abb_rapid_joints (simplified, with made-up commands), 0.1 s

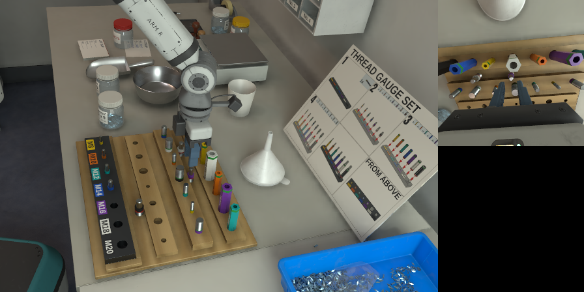R joints -4 50 90 0 40 -17, 653 46 88, -1 0 -100, 37 -93 0, 25. Torso joints 518. Base. Camera 694 -756 782, 2 77 -63, 99 6 10
MoveAbsJ [-4.4,49.6,90.3,0.0,40.5,-17.4], v10, fine, tool0;
g_MoveTo 25.5;
Set_torso [517.7];
Set_base [0.0,0.0,0.0];

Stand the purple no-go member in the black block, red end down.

MoveAbsJ [-4.4,51.0,89.9,0.2,39.1,-17.4], v100, fine, tool0;
Set_base [0.1,0.0,0.0];
